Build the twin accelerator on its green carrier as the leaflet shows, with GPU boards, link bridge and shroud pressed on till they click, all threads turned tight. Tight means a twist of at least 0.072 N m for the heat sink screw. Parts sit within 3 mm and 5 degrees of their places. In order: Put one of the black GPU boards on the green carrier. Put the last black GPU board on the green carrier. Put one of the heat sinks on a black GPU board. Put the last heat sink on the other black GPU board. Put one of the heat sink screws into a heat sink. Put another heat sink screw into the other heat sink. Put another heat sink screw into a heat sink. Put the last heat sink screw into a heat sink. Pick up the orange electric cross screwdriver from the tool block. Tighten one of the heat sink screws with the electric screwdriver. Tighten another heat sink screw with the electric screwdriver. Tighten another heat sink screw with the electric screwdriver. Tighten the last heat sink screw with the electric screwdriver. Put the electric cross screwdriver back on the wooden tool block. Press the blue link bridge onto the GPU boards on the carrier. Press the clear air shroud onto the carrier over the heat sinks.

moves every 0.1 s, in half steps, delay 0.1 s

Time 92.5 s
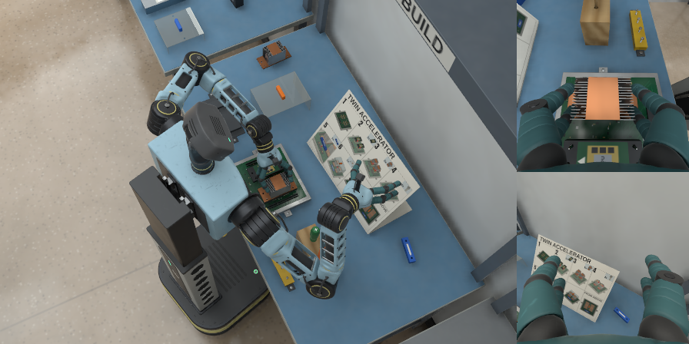C566 R587906422563537568577479440112t519434631i519566631m481566631r481434631e550957360 L517993457529574439410500457077t519546631i519453631m481453631r481546631e445941541

L496498499t500502500i500499500m500499500r500502500
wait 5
L498500499
hold
hold
L498486499
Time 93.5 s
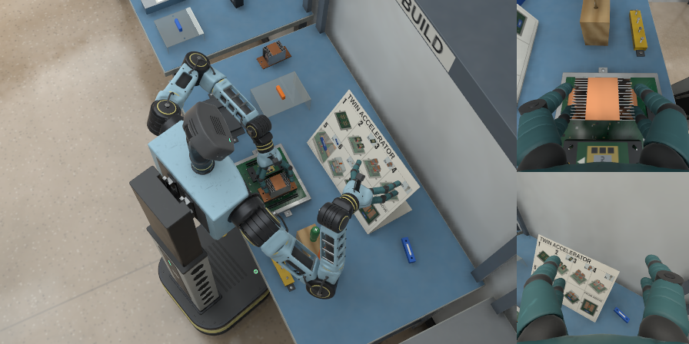C566 R587906422563537568577479440112t519434631i519566631m481566631r481434631e550957360 L517993457529574439410500457083t519550631i519451631m481451631r481549631e446941541

L497470501
L495444507500498500500
L495426519500494500500t500494500i500505500m500504500r500496500
L490424554500482500500
L484436590500472500500m500504500r500496500
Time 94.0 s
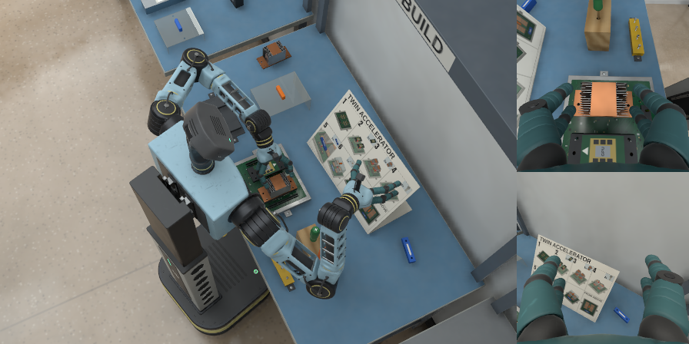C566 R587906422563537568577479440112t519434631i519566631m481566631r481434631e550957360 L517984458530574440410500455078t519547631i519453631m481452631r481548631e445938543

L478458624500462500500t500497500i500503500m500503500r500497500
L476474641499456502500t500491500i500513500m500512500r500487500
L475486649501454503500t500500501i500501500m500502500r500498500
L475492649501452503500
L475492649502452501500t500504500
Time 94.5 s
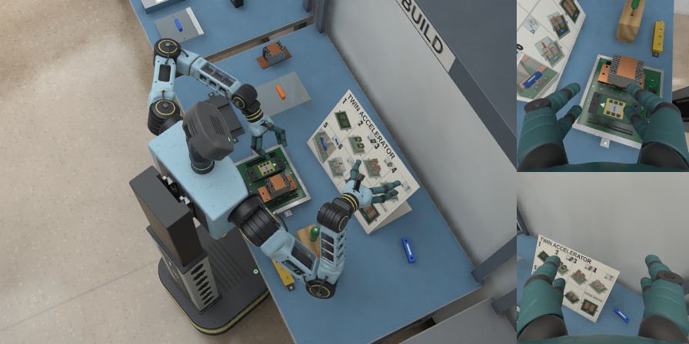C566 R587906422563537568577479440112t519434631i519566631m481566631r481434631e550958360 L514977485545574450426500432064t519541631i519460631m481460632r481540631e423930547

L477492650502452501500
L476492651502452501500
L476492651502452501500
L476492651502452501500
L477492650502452501500
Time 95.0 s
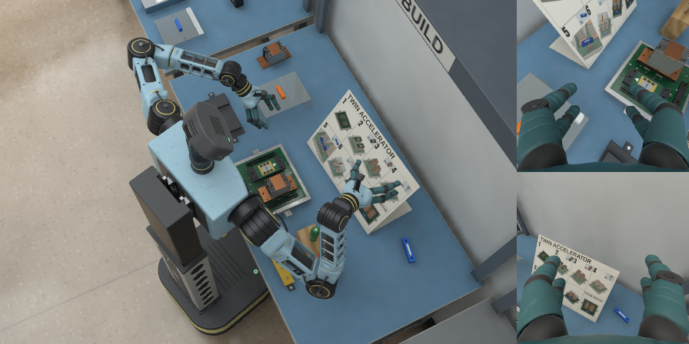C566 R587906422563537568577479440112t519434631i519566631m481566631r481434631e550958360 L509975516559574469453500411071t519543631i519457631m481457631r481543631e403924544

L479494648502452501500
L481494649502452501500
L483496650500452500500
L485498651500452500500
L491500651502450501500
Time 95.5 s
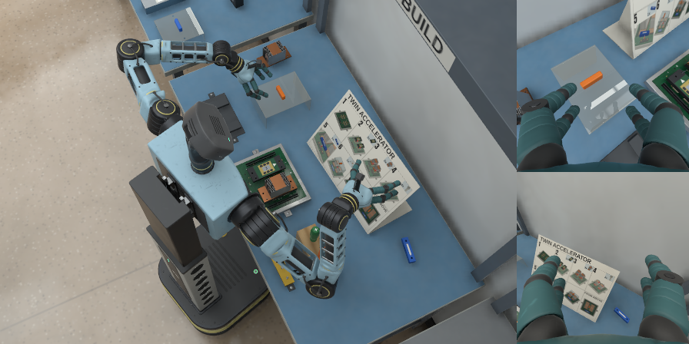C566 R587906422563537568577479440112t519434631i519566631m481566631r481434631e550957360 L506974548566575490486499401071t519543631i519457631m481457631r481543631e395921540

L495504650502450501500
L502510649502450501500e534502517
L510516647502450501500
L524526642502450501500
L535536636502450501500
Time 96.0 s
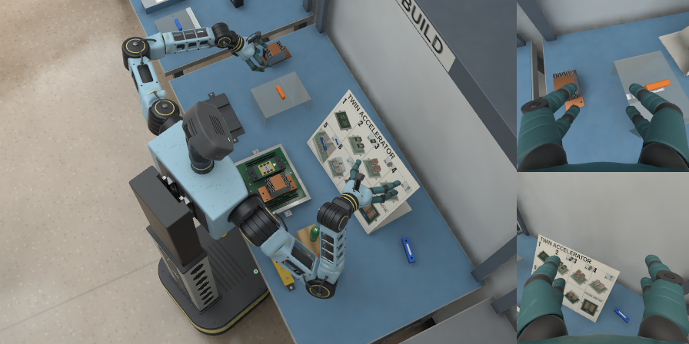C566 R587906422563537568577479440112t519434631i519566631m481566631r481434631e550957360 L506976579565575512520498402071t519543631i519457631m481457631r481543631e399922542

L540554618502456501500
L537568598504462501500
L525574563504474501500
L513570533
L504548512
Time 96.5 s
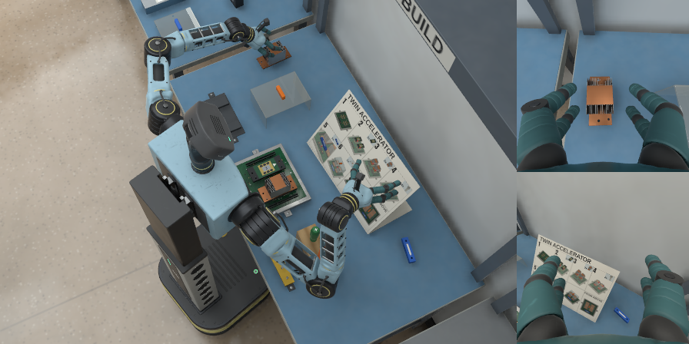C566 R587906422563537568577479440112t519434631i519566631m481566631r481434631e550957360 L513988601559576528545499411071t519543631i519457631m481457631r481543631e415927547

hold
hold
hold
hold
hold
hold
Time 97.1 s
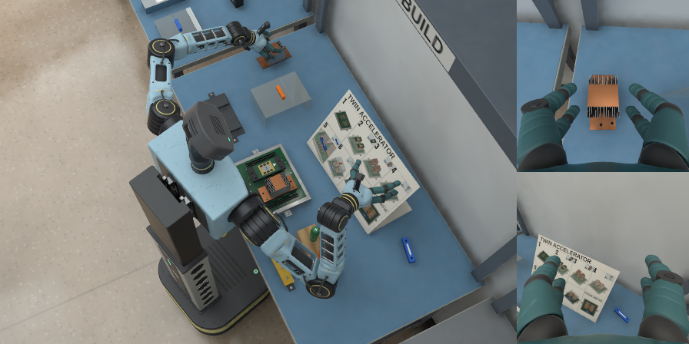C566 R587906422563537568577479440112t519434631i519566631m481566631r481434631e550957360 L513993602558576530546500411071t519543631i519457631m481457631r481543631e418930547

hold
hold
L501498496
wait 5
Le500520496
Le498534493
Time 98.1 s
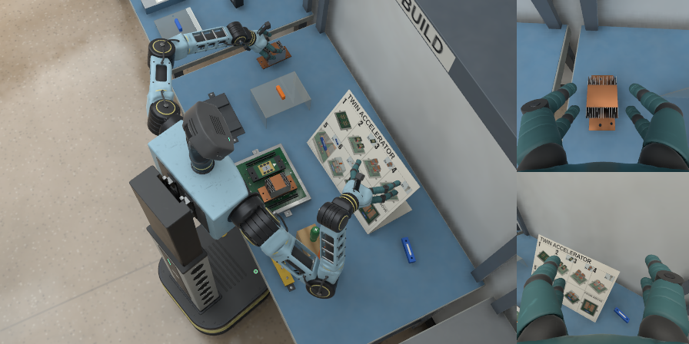C566 R587906422563537568577479440112t519434631i519566631m481566631r481434631e550957360 L513993602558576530546500411071t519543631i519457631m481457631r481543631e418930547

Le498548489
Le499548487
Le501550485
Le504550484
Le507554481
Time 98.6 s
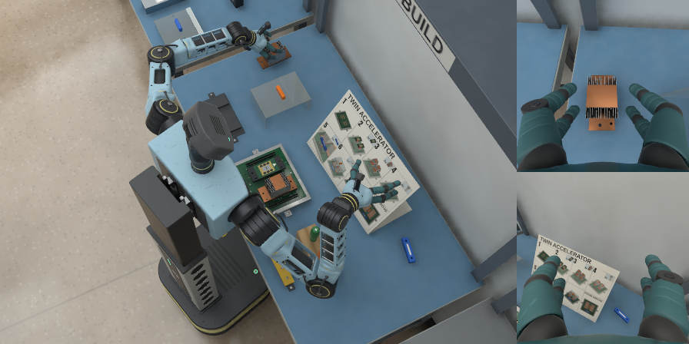C566 R587906422563537568577479440112t519434631i519566631m481566631r481434631e550957360 L513993602558576530546500411071t519543631i519457631m481457631r481543631e418940544

Le510554480
hold
hold
hold
hold
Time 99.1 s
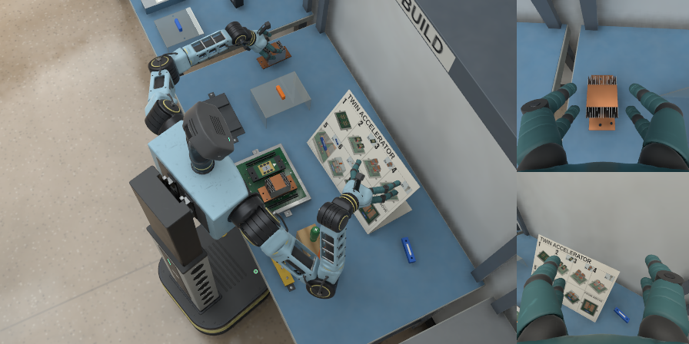C566 R587906422563537568577479440112t519434631i519566631m481566631r481434631e550957360 L513993602558576530546500411071t519543631i519457631m481457631r481543631e419947541

hold
L498508499t500499500i500502500m500502500r500498500
L498518499t500494500i500510500m500509500r500491500
L496534499t500497500i500505500m500505500r500495500
L496544499t500499500i500499500m500499500r500501500
L496550499t500502500i500496500
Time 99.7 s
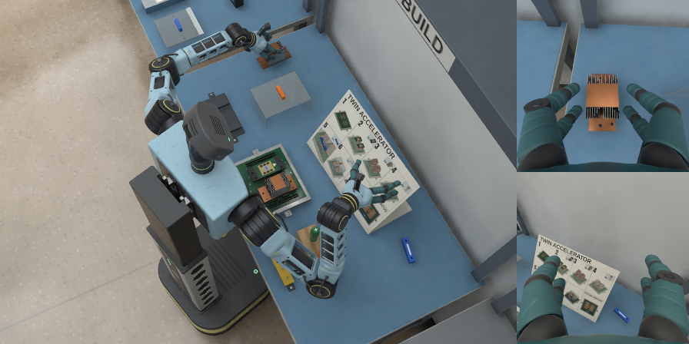C566 R587906422563537568577479440112t519434631i519566631m481566631r481434631e550957360 L513996602558576530546500411061t519540631i519462631m481462631r481538631e419948541

L498546499502498501500
L498530499
L498514499
hold
Lt500494500i500506500m500505500r500494500
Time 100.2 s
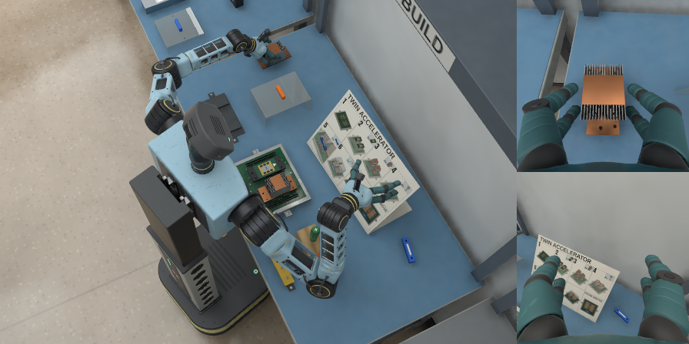C566 R587906422563537568577479440112t519434631i519566631m481566631r481434631e550957360 L513999602558576531547500412067t519541631i519459631m481459631r481541631e420950540

Lt500488500i500512500m500511500r500488500
Lt500488500m500511500
Lt500495500i500505500m500506500r500495500
Lt500499500m500501500
Lt500486497i500522495m500521495r500479495
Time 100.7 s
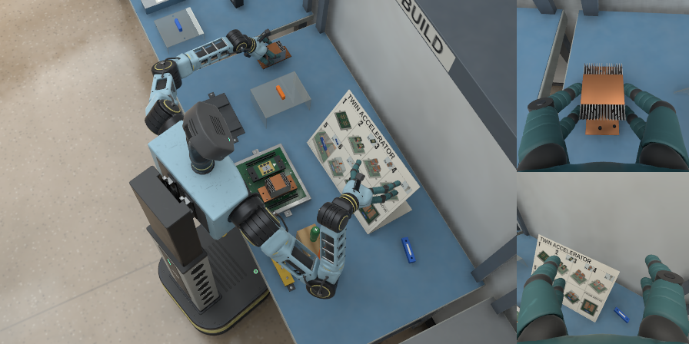C566 R587906422563537568577479440112t519434631i519566631m481566631r481434631e550957360 L513999602558576531547501412048t519532631i519468631m481468631r481532631e420950540

Lt500472491i500541484m500540484r500460484
Lt500464485i500551472m500551473r500449472
Li500549474m500548475r500451474
Lt500468488i500548476m500547477r500453477
Lt500469488i500546477m500545478r500455478
Lt500470489i500545478m500544479r500456479
Li500544479m500544480r500457480
Lt500471490i500544480r500457481
hold
L498492499i500543480m500543481r500458481
L498478499
L498462499
L499446497
L497450497
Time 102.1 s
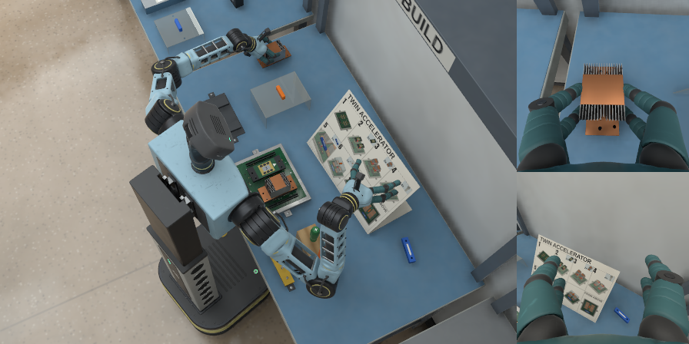C566 R587906423563537568577479440112t519434631i519566631m481566631r481434631e550957360 L513999603557576531547500412047t519531630i519468631m481468631r481531631e419949540

L498462495
hold
hold
hold
hold
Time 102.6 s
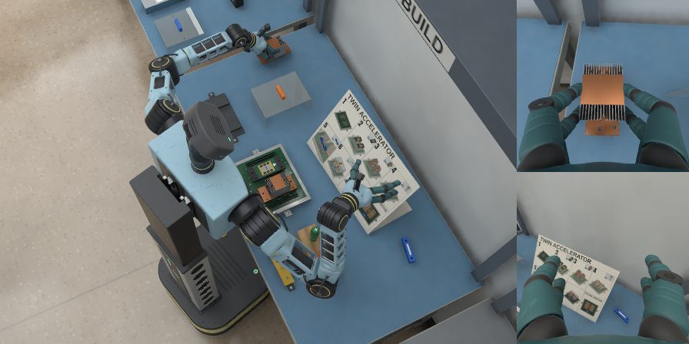C566 R587906423563537568577479440112t519434631i519566631m481566631r481434631e550957360 L513996602557576531547500412047t519531630i519468631m481468631r481531631e419947541

L499494497501500498500
R498492495e498494499 L499488497e503500497
R497482497e498482499 L499478497e503488497
R499468497e498468499 L497464497e503472497
R497454497e500454500 L497450497e503456499
R497440497e504440500 L497436497e502446501
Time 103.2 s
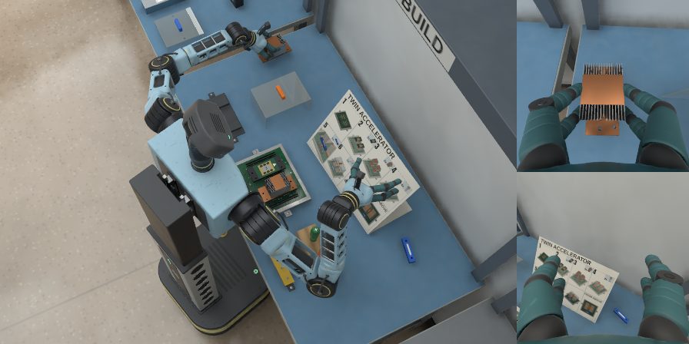C566 R587901423563537568577479440112t519434631i519566631m481566631r481434631e550953360 L513991602558576531547500412047t519531630i519468631m481468631r481531631e419944541

R498432495e508432497 L497428497e501440503
R500434496e506434496 L499430497e501442503
R500440496e503440497 L499436497e502444501
R499444497e500444500 L499440497e504446501
R497444497e500446500 L497440497e502446501
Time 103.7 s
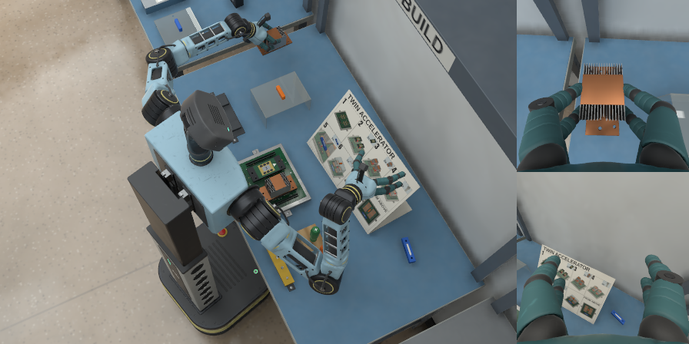C566 R587889422563537568577479440112t519434631i519566631m481566631r481434631e551942359 L513979602558576531547500412047t519531630i519468631m481468631r481531631e419934541

R497444497e500446500 L497440497e502446501
R497446497e499448502 L497444497e502446501
R497448497e497448501 L497444497e504446500
R497446497e498446499 L497440497e504444500
R498442495e500444500 L499438497e504444501
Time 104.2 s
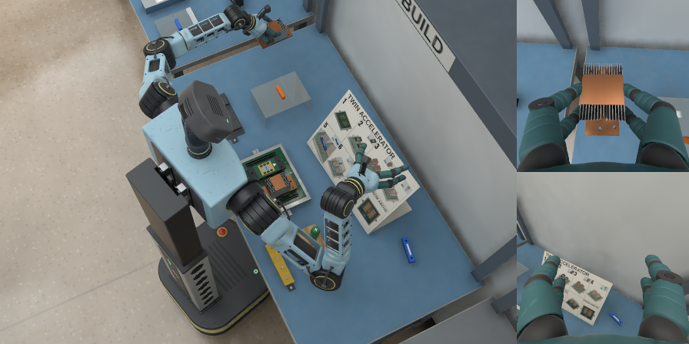C566 R587878423563537568577479440112t519434631i519566631m481566631r481434631e551931359 L513968602558576531547500412047t519531630i519468631m481468631r481531631e418923541

R498442495e500444500 L497438497e504444501
R498442495e500442500 L497438497e504444501
R499444497e500444500 L497438497e502444501
R499448497e497450501 L497444497e504446500
R499458497e492460503 L499456497e505452498
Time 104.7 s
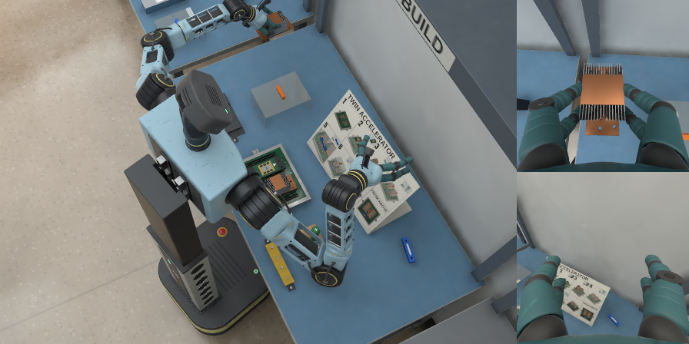C566 R587865423563537568577479440112t519434631i519566631m481566631r481434631e551917359 L513955602558576531547500412047t519531630i519468631m481468631r481531631e418909541

R498474495e492476503 L499470497e507468498
Le506484500
hold
hold
hold
B499498500
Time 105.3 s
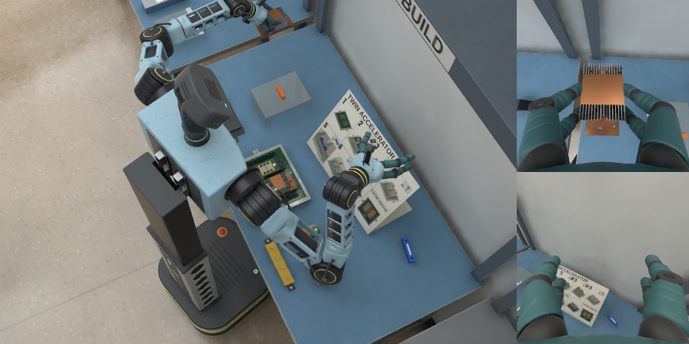C566 R587862423563537568577479440112t519434631i519566631m481566631r481434631e550914360 L513952603558576531547500412047t519531630i519468631m481468631r481531631e419905540

B495491500
R498498495 B490480500
B485470500
B480461500
B476453500
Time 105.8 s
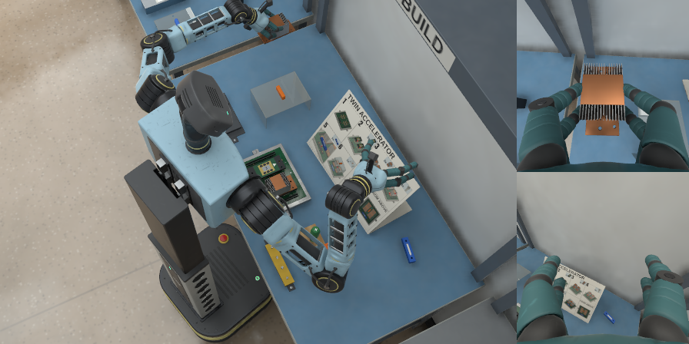C566 R590862411564537568577478440112t519434631i519566631m481566631r481434631e553914347 L516952590558576531547500412047t519531630i519468631m481468631r481531631e421904528

B473447500
B471443500
B470441500
B470441500
B470442500
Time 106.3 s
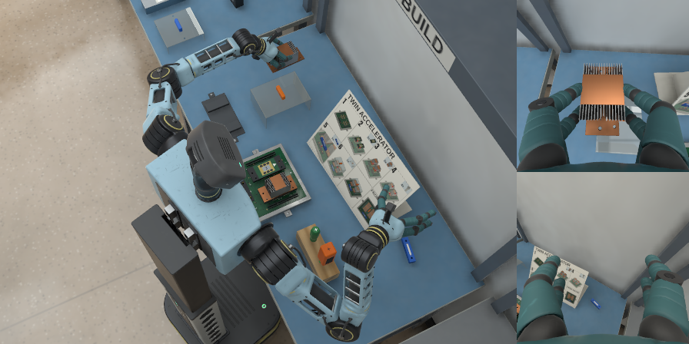C566 R598862377564537568577479440112t519434631i519566631m481566631r481434631e561914314 L524952557558576531547500412047t519531630i519468631m481468631r481531631e429905495

B472445500
R497498497 B475451500
B478458500
B482466500
B487475500
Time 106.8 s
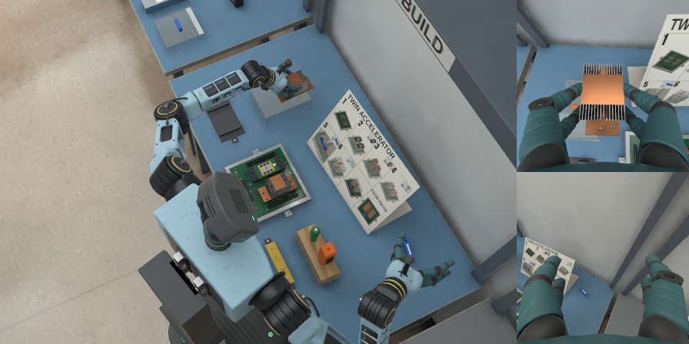C566 R604862348563537568577479440112t519434631i519566631m481566631r481434631e567914287 L530951529558576531547501412047t519531630i519468631m481468631r481531631e436905467

B493485500
hold
hold
hold
hold
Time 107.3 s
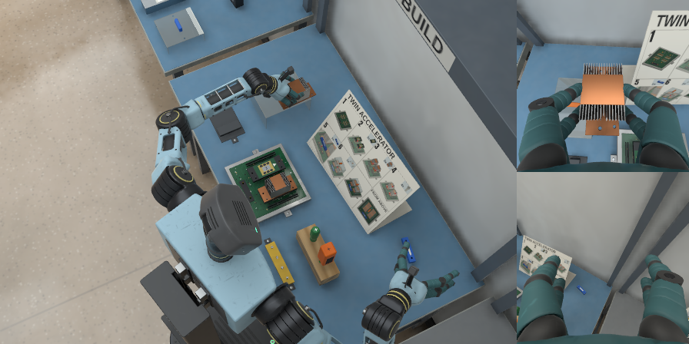C566 R605862346563537568577479440112t519434631i519566631m481566631r481434631e568914283 L531952526558576531547500412047t519531630i519468631m481468631r481531631e437905463

Lt500472491m500542481r500458482
hold
hold
hold
hold
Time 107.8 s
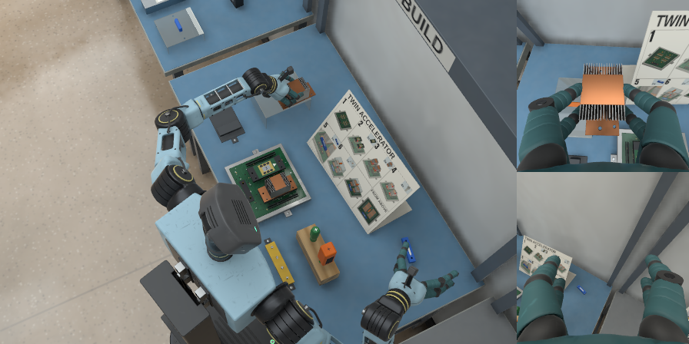C566 R605862345563537568577479440112t519434631i519566631m481566631r481434631e568914283 L531952525558576531547500412047t519531630i519468631m481468631r481531631e437905463

hold
hold
hold
L494500487
L489506479
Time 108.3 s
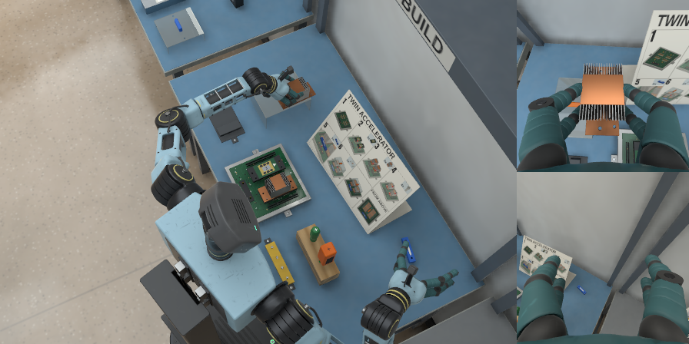C566 R605862346563537568577479440112t519434631i519566631m481566631r481434631e568914283 L531952526558576531547500412047t519531630i519468631m481468631r481531631e437905464

L478520462
L468530445500502500500
L457546421
L448558403500504500500
L441568387
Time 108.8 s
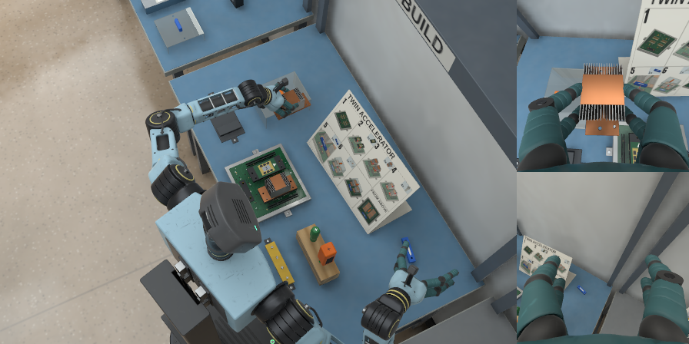C566 R605862346563537568577479440112t519434631i519566631m481566631r481434631e568914283 L526958516558575531547501412047t519531630i519468631m481468631r481531631e429905462

L438574377498504499500
L437578375498504499500
L437578375498506499500
L437578375
L439576380
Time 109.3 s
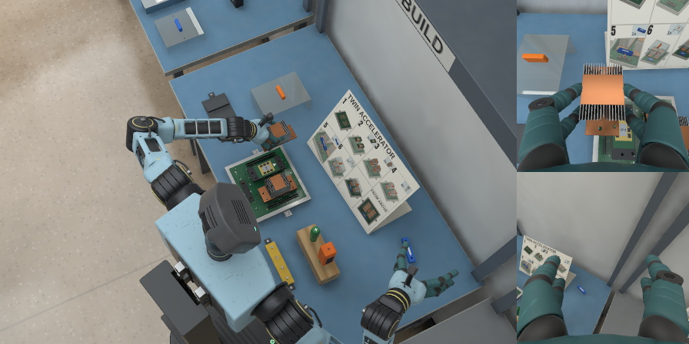C566 R605862346563537568577479440112t519434631i519566631m481566631r481434631e568914283 L512976489559575529544501410047t519531630i519468631m481468631r481531631e412903455

L450568401498504499500
L462558427e477532461
L478538457
hold
hold
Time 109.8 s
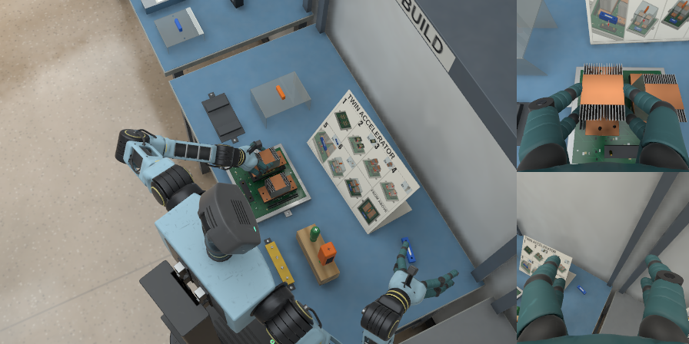C566 R605862345563537568577479440112t519434631i519566631m481566631r481434631e568914283 L505988475559575528543500410047t518531630i519468631m481468631r481531631e406908448

hold
hold
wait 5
L497498497
L498502493503498499500e498518484
L497506492504498500500e495528474
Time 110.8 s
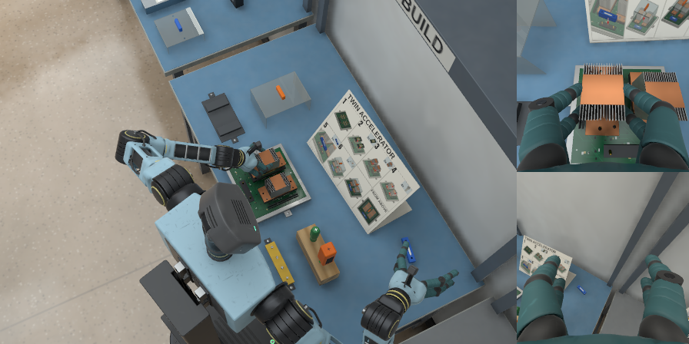C566 R605862346563537568577479440112t519434631i519566631m481566631r481434631e568914283 L505988475559576528543500410047t519531630i519468631m481468631r481531631e406909448

L497510492e496530471
L496510494
L495512496
L497512497
L496512499
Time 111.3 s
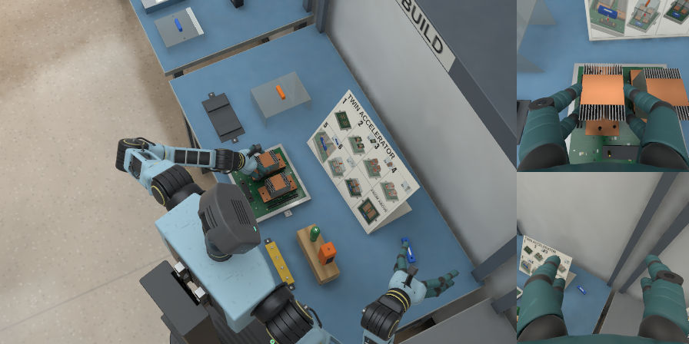C566 R605862345563537568577479440112t519434631i519566631m481566631r481434631e568914283 L504991474559575529543501410047t519531630i519468631m481468631r481531631e406913444

L499510497
L499510497
L497510497e503516486
L496510499e503516486
L497508497e502514488
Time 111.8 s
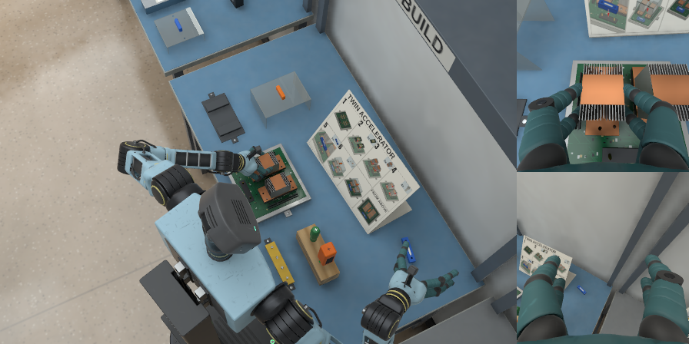C566 R605862346563537568577479440112t519434631i519566631m481566631r481434631e568914283 L505993474559575530543501410047t519531630i519468631m481468631r481531631e407915443

Le504510495
L498498499
hold
hold
hold
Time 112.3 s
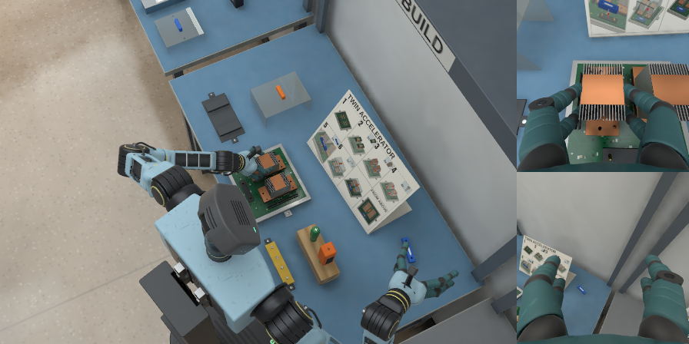C566 R605862345563537568577479440112t519434631i519566631m481566631r481434631e568914283 L505993474559575529543501410047t519531630i519468631m481468631r481531631e407916442

hold
hold
L498496499
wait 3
L499500497t500476493i500538484m500537485r500464486
Lt500490498i500517496m500517496r500484496
Lt500501500i500499500m500499500r500501500
Lt500503500i500497500m500497500r500503500
Lt500505500i500496500m500496500r500505500
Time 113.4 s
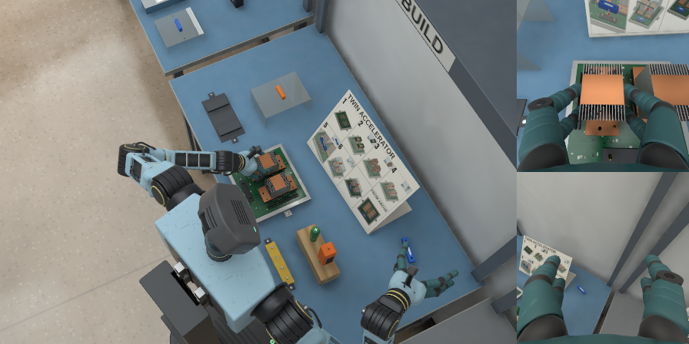C566 R605862345563537568577479440112t519434631i519566631m481566631r481434631e568914283 L505993474559575530544501410050t519532631i519467631m481467631r481532631e407916442

Lt500507500i500494500m500494500r500507500
L498498499
Lt500503500i500497500m500497500
Lr500501500
hold
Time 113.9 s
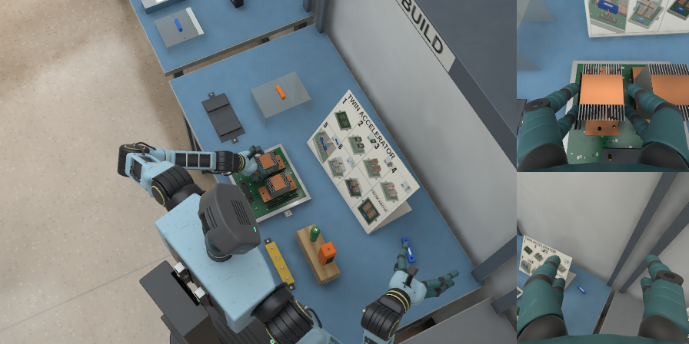C566 R605862345563537568577479440112t519434631i519566631m481566631r481434631e568914283 L505993474559575530543501410063t519540631i519460631m481460631r481539631e406916442

hold
L499484497e495500496
L500466496e490496494
L501438492499498502500
L503416482498498506500t500494501i500506500m500506500r500494500
L511406450494500515500t500487501i500512500m500512500r500488500
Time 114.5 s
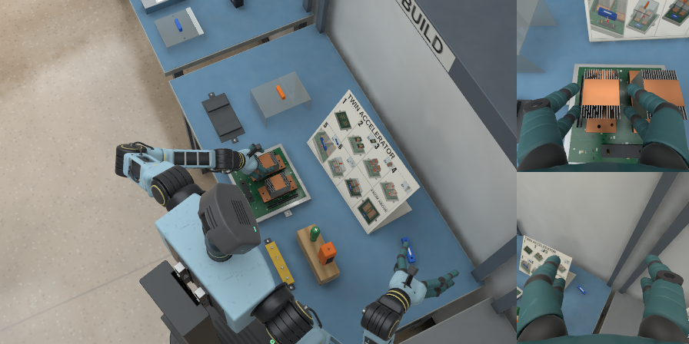C566 R605862345563537568577479440112t519434631i519566631m481566631r481434631e568914283 L505987473558575530544501410063t519539631i519460631m481460631r481539631e405915441

L516414414489502524500t500488500i500512500m500512500r500488500
L523448380483502532500t500488500i500512500m500512500r500488500
L524484359481500538500t500488500i500512500m500512500r500488500
L528514350480500540500t500496499i500506499m500506499r500495499
L529530348480502540500t500485495i500523492m500522492r500478493
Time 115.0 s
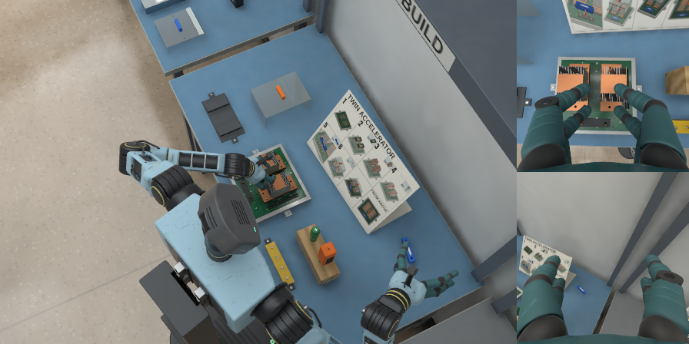C566 R605862345564537568577479440112t519434631i519566631m481566631r481434631e568914283 L508976453543588522544501410028t519521631i519477631m481477631r481523631e407915443

L529540348479502539500t500497499i500505499m500504499r500496499
L529546348479502539500t500487496i500519493m500519493r500482493e611572462
L531550349479500539500t500504502i500495503m500495503r500505503e622550483
L529552353480500540500i500494503e631530499
L525560368482502536500t500507503i500490504e624514505
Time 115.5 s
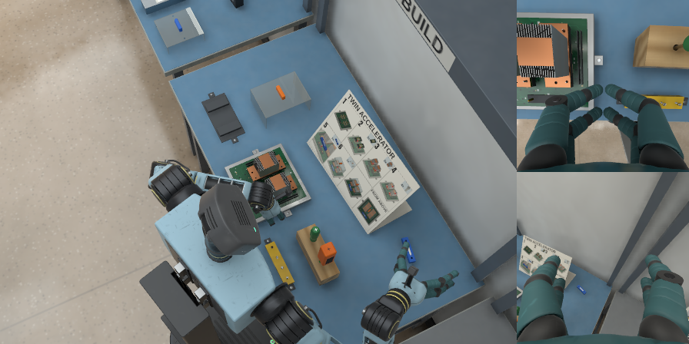C566 R605862345564537568577479440112t519434631i519566631m481566631r481434631e568914283 L515987419514599507544501410011t519515630i519488629m481487629r481513629e434933435

L519570389484502530500m500495502e611506502
L511576427488500519500e578500502
L503572460494500510500e546500498
L497550486
hold
